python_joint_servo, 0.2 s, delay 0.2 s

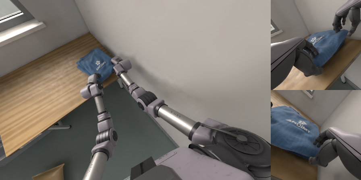R joints 43 -15 42 -4 -32 -8, 752 -78 91, 30 8 -95, 92 25 31, 44, tips 15 17 124, 23 76 125, 5 76 125, -13 77 121, -34 77 110. L joints 26 -13 71 6 -43 -5, 679 93 78, 27 -28 -92, -95 8 -31, 44, tips 15 -17 125, 23 -76 125, 5 -76 125, -13 -77 121, -34 -77 109. Torso joints 479. Base. Camera 210 -24 786, 33 -16 -93, -43 -90 0
right.servo_j([0.756, -0.256, 0.736, -0.066, -0.554, -0.142])
right.gripper.move(0.044)
right.move_thumb(0.015, 0.017, 0.124)
right.move_index(0.023, 0.076, 0.125)
right.move_middle(0.005, 0.076, 0.125)
right.move_ring(-0.013, 0.077, 0.121)
right.move_little(-0.034, 0.077, 0.110)
left.servo_j([0.453, -0.234, 1.231, 0.110, -0.745, -0.088])
left.gripper.move(0.044)
left.move_thumb(0.015, -0.017, 0.125)
left.move_index(0.023, -0.076, 0.125)
left.move_middle(0.005, -0.076, 0.125)
left.move_ring(-0.013, -0.077, 0.121)
left.move_little(-0.034, -0.077, 0.109)
torso.move(0.479)
base.move(0.000, 0.000, 0.000)

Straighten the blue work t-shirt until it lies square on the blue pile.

right.servo_j([0.755, -0.256, 0.739, -0.066, -0.555, -0.142])
right.move_index(0.023, 0.076, 0.126)
right.move_middle(0.005, 0.077, 0.125)
left.servo_j([0.453, -0.238, 1.258, 0.102, -0.775, -0.082])
left.move_thumb(0.015, -0.017, 0.124)
left.move_index(0.023, -0.077, 0.125)
left.move_middle(0.005, -0.077, 0.126)
left.move_ring(-0.013, -0.077, 0.122)
torso.move(0.469)
